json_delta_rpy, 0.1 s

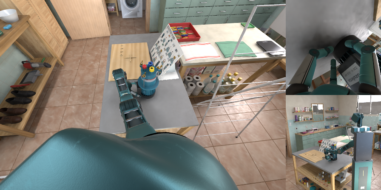R 457 349 23, 45 -50 -74, 50 -54 67, 48, tips 0 -8 153, 39 22 152, -38 22 153. Base. Head 34 57. Camera 88 39 734, 45 31 -84, 56 -83 0

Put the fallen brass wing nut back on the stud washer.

{"arm": {"position": {"x": 1.0, "y": -1.4, "z": -0.2}}}
